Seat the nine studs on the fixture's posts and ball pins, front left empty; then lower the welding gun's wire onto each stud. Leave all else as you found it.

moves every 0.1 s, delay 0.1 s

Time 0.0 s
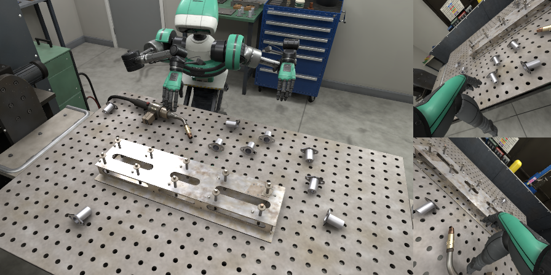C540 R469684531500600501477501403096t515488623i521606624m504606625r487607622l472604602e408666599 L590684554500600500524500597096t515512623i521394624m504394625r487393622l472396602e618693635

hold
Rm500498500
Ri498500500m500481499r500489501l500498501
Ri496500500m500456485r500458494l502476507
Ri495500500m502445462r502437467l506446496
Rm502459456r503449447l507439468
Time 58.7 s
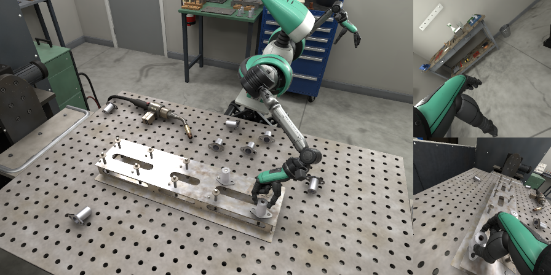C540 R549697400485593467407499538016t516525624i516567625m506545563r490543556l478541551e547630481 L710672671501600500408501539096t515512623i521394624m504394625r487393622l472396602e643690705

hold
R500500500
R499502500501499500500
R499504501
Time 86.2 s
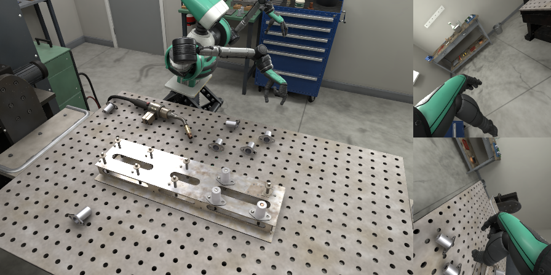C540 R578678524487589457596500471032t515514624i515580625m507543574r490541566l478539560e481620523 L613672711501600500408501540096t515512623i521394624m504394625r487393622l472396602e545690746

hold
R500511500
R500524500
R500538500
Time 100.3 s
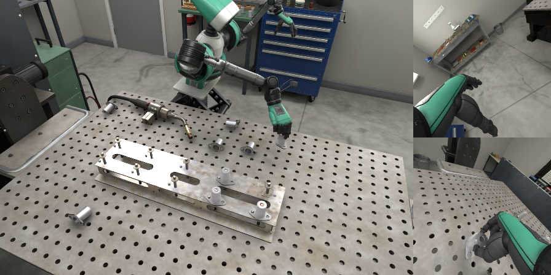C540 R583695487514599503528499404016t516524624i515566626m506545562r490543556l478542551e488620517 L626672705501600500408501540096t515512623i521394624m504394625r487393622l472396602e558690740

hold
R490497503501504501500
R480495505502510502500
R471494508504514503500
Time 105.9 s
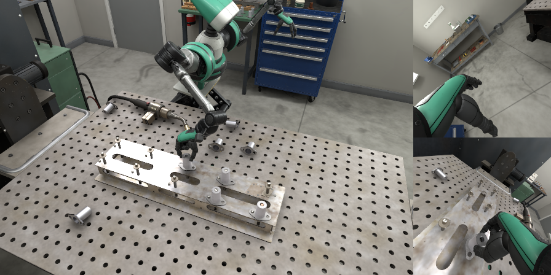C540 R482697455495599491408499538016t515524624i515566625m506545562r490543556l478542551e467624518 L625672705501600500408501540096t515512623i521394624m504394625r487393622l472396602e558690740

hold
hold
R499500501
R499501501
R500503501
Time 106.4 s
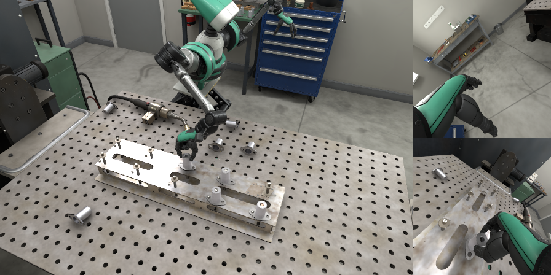C540 R482697455495599491408499538016t515524624i515566625m506545562r490543556l478542551e467623518 L625672705501600500408501540096t515512623i521394624m504394625r487393622l472396602e558690740

R500505501
R500507501
R500507500
R500506500
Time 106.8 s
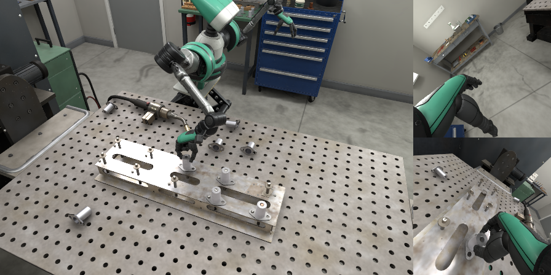C540 R482699455495599491408499538016t515524624i515566625m506545562r490543556l478542551e467624517 L625672705501600500408501540096t515512623i521394624m504394625r487393622l472396602e558690740

hold
Rt500518496
hold
hold
Rt500509498i501491498
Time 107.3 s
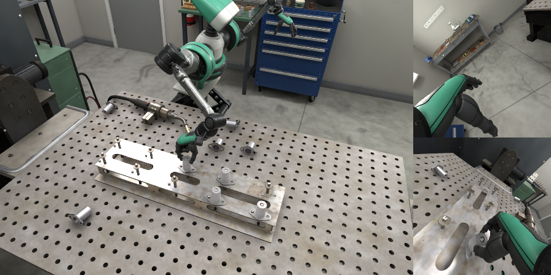C540 R482701455495599491408499538018t515523624i515566626m506545562r490543556l478542551e467625517 L625672705501600500408501540096t515512623i521394624m504394625r487393622l472396602e558690740

Rt501500500i500501500
R500499500t500499500
Rt500499500i500501500
R500498500t500498500i500501500
R500497500t500498500i500502500
R500489500t500492500i500510500m500499504r500498503l500499503
R500480500i500511500m500499506r500497504
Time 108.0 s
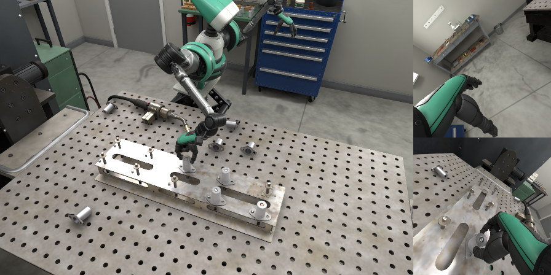C540 R482700455495599491408499538022t515520625i515569626m506545563r490543556l478542551e467625517 L625672705501600500408501540096t515512623i521394624m504394625r487393622l472396602e558690740

R501472502t500495500m500500506r500498506l501498506
R504471505m500500506r500500504l500499503
R511481514500500499500m500500506r500500503l500500503
R519495524501500497500r500500502l500500502
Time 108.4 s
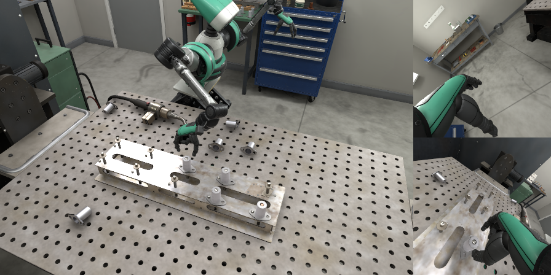C540 R483689457495599491408499538033t515514625i515579626m506544571r490541562l478540556e467621520 L625672705501600500408501540096t515512623i521394624m504394625r487393622l472396602e558690740

R527507533502500496500r500500502
R532514538502501495500r500500502
R534518541502501495500r500500502l501500501
R534518542502501494500
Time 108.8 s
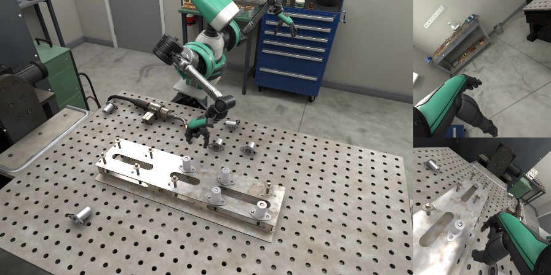C540 R497693473501600492408504539033t515514625i515579626m506544574r490540565l478540558e465618523 L625672705501600500408501540096t515512623i521394624m504394625r487393622l472396602e558690740

R535517541502501494500e503499499
R537516538502500495500l500499501
R543512532501500496500
R548508526500499496500
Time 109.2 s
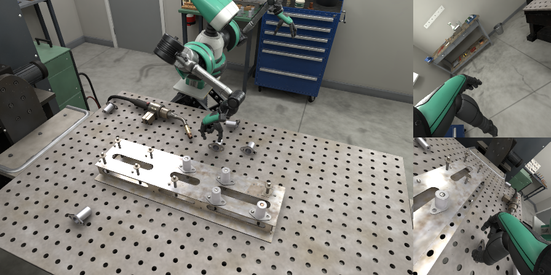C540 R510699487507600494408509539033t515514625i515580626m506544574r490540566l479539559e466617522 L625672705501600500408501540096t515512623i521394624m504394625r487393622l472396602e558690740

R552505522499499496500
R554504519498499497500e535502492
R554503518498499497500e541498496
R552503517498498497500
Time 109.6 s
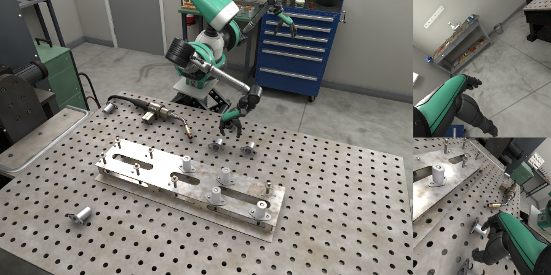C540 R531701495510599492408513538033t515514625i515580626m506544574r490540566l479539559e477619518 L625672705501600500408501540096t515512623i521394624m504394625r487393622l472396602e558690740

R548506515498498497500
R541512512498499497500e534506499
R528518507e522514494
R515521502e513515493
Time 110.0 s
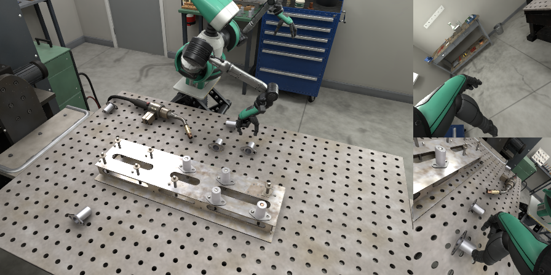C540 R550705501513599489408516535033t515514625i515580626m506544574r490540566l478539559e494619518 L626673706501600500408501540096t515512623i521394624m504394625r487393622l472396602e558690740

R506515500e506509495
hold
R500500500
hold
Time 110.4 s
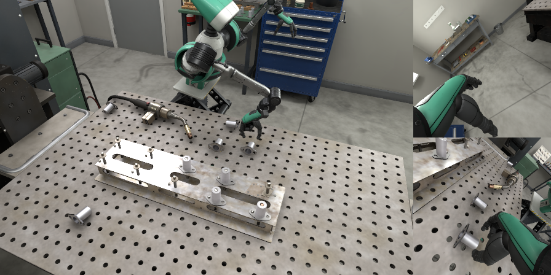C540 R552710502514598489408517535033t515514625i515580626m506544574r490540566l479539559e498623516 L625672705501600500408501540096t515512623i521394624m504394625r487393622l472396602e558690740

R500501499499499500500
R500506499497500499500
R500513500494500498500
R500518500492501498500
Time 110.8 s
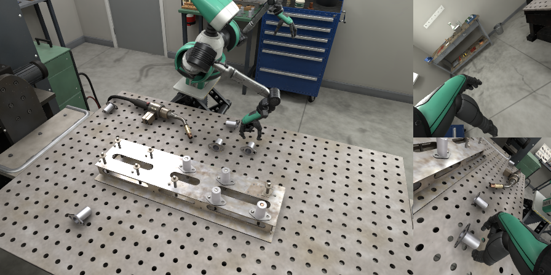C540 R552712501515598486408519535033t515514625i515580626m506544574r490540566l479539559e498623516 L625672705501600500408501540096t515512623i521394624m504394625r487393622l472396602e558690740

R501520500492501498500t500503500i500497500e504505498
R501518500495501499500t500505500i500495500e504507497
R501516499497500499500t500505500i500495500e504507497
R501511499t500505500i500494500
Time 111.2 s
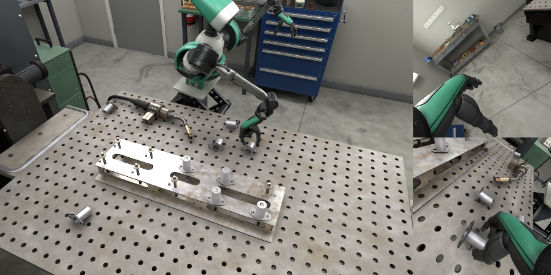C540 R553719501516596477409523534028t515517625i515576626m506544574r490540566l479539559e499625516 L625672705501600500408501540096t515512623i521394624m504394625r487393622l472396602e558690740

R500508499t500505500i500493500
R500504499t500504500i500493500
Rt500505500i500493500
R500500500t500505500i500493500
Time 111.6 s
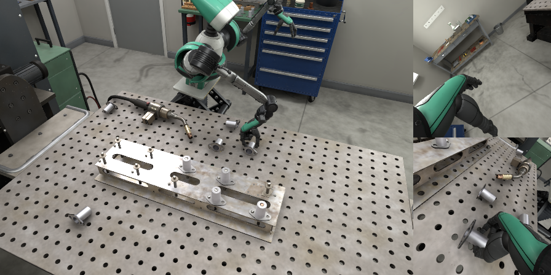C540 R553722500517596476409524533019t515522625i515569626m506544574r490540566l479539559e501626515 L625672705501600500408501540096t515512623i521394624m504394625r487393622l472396602e558690740

Rt500501499i500497499
Rt501510497i502487496m500500499r500500499l500500499
R500500501t502521494i504478492m500500497r500500497l501500497
R500499501501501500500t503530490i505472489
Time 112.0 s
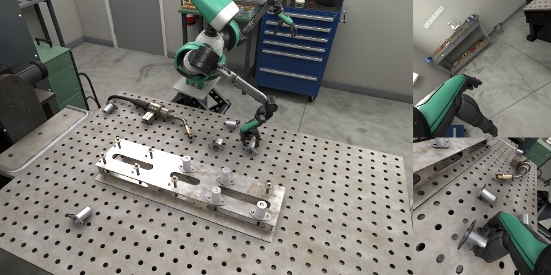C540 R553722500517596476409524533016t515524624i515566625m506544573r490540565l478539559e501626515 L625672705501600500408501540096t515512623i521394624m504394625r487393622l472396602e558690740

R500498501m500500497r500500497l501501497
R500497500m500500497r500500497l501501497
R498494500502503497500m500500497
R496491499505506494500t503527491m500500497r500500497l500500498
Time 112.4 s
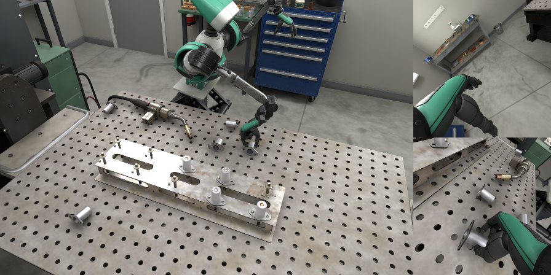C540 R553722501517596477409524534014t515525624i517565625m506544569r490540561l479540555e501626515 L625672705501600500408501540096t515512623i521394624m504394625r487393622l472396602e558690740

R493488498507508491500
R492487497508510489500t504527491m500500497r500501497l500500498
R491488497509511488500
R491489498509511488500m500500497r500501498l500501498
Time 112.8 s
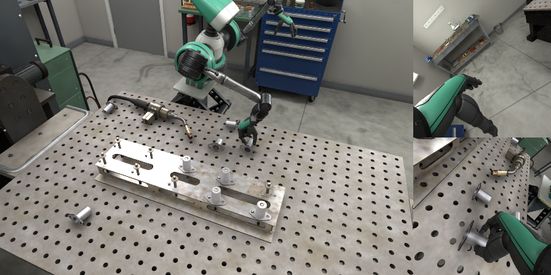C540 R550717500529594485420533551014t515525624i517565625m506544565r490541558l479540552e485629512 L625672705501600500408501540096t515512623i521394624m504394625r487393622l472396602e558690740

R491490498509511488500
R492490498509511488500
R492492498509511488500m500501499r500501499l500501499
R492493499509511488500
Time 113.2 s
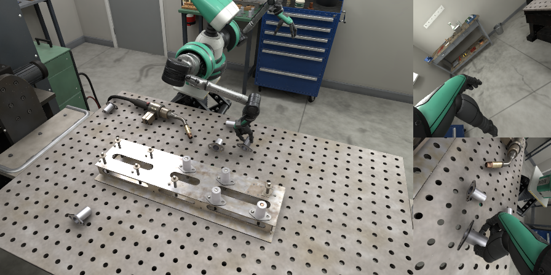C540 R548713499542590491434537565014t515525624i517565625m506544564r490541557l478541551e472636510 L625672705501600500408501540096t515512623i521394624m504394625r487393622l472396602e558690740

R493495500509511488500
R493496500509511488500t504528491r499501499
R492497499509511488500
R491497498509511487500
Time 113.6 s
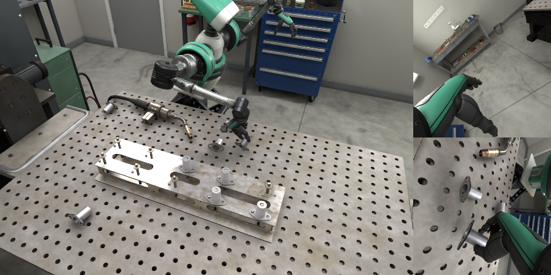C540 R545711499556583494452538579015t516525624i517565625m506545563r490542556l478542551e460640513 L625672705501600500408501540096t515512623i521394624m504394625r487393622l472396602e558690740

R491497498510511487500
R492498498510511488500
R492500499509511488500
R492501499509511488500
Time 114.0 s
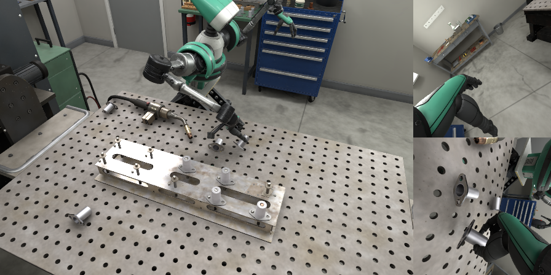C540 R542710498569572495472533590015t517526624i517565625m506545563r490543556l478542551e453636517 L625672705501600500408501540096t515512623i521394624m504394625r487393622l472396602e558690740

R492503500509511488500
R492506500509511488500
R493507500509511488500
R493507499509511488500
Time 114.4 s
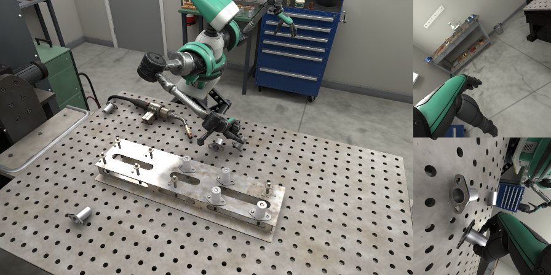C540 R540712498580560491493524597015t517526624i517565625m506545563r490543556l478542551e447636521 L625672705501600500408501540096t515512623i521394624m504394625r487393622l472396602e558690740

R493508499508510489500
R494509500507508491500
R495509500505506493500
R497508500503505495500t502521494i501479493
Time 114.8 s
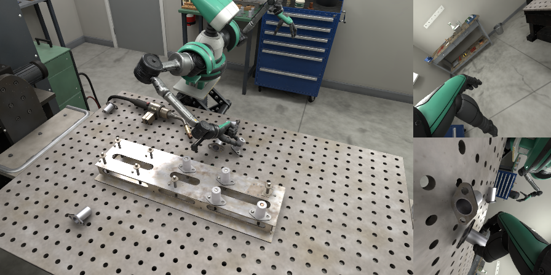C540 R538715497586549486509513599015t517525624i517565625m506545563r490543556l478542551e443639523 L625672705501600500408501540096t515512623i521394624m504394625r487393622l472396602e558690740

R498505500502503497500t501507498i500493498
R500502501t500499500i501500500
Rt499499500i502501500
Rt499498500i501501500
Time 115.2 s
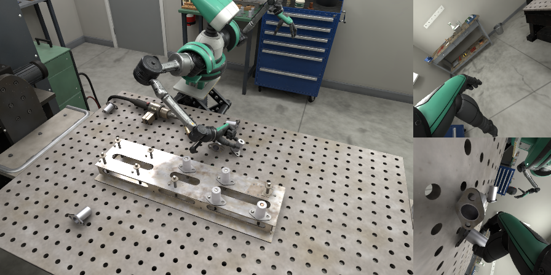C540 R537716497587546484513511599017t518524624i517567626m506545563r490543556l478542551e442641523 L625672705501600500408501540096t515512623i521394624m504394625r487393622l472396602e558690740

Rt499498500i500502500
Rt499495500i500505500m500499502r500499501l500499501
Rt498491500i499512500m500499505r501497503
Ri499509500m500498507r500498506l500499504
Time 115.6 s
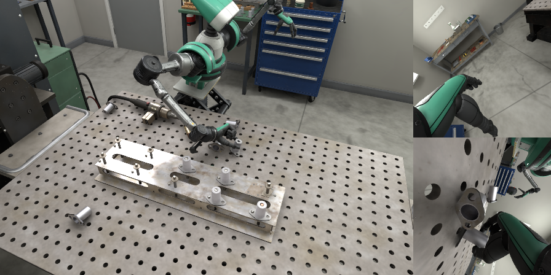C540 R537716497587546484513511599023t517520624i517571626m506544564r490542556l478541551e442641523 L625672705501600500408501540096t515512623i521394624m504394625r487393622l472396602e558690740

Rm500499507l501499504
Rt499499500i499501500m500500506r500500503l501499506
R500499500500500503500r500500502
R500497500501500508500r500500502l501499504
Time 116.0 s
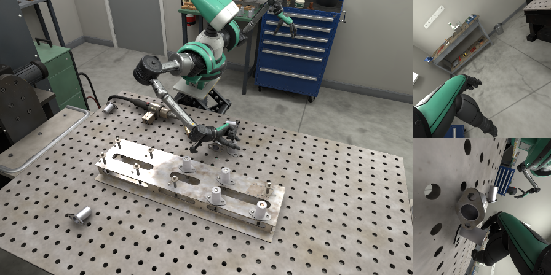C540 R537716497587546484513511599032t516514624i516579626m506543573r490540562l478540557e442641523 L625672705501600500408501540096t515512623i521394624m504394625r487393622l472396602e558690740

R500496500502500513500m500500501r500500502l500500502
R500495499503500516500r500500502
R501495499503500518500r500500502
R502495499503500519500r500500502
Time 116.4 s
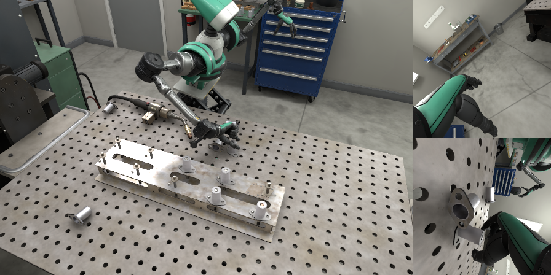C540 R537715497577562486511510599032t515514624i515579626m506543574r490540565l478539559e445637522 L625672705501600500408501540096t515512623i521394624m504394625r487393622l472396602e558690740

R502495499504501520500
R502495499504501519500
R501495499503501519500
R501496499503500519500
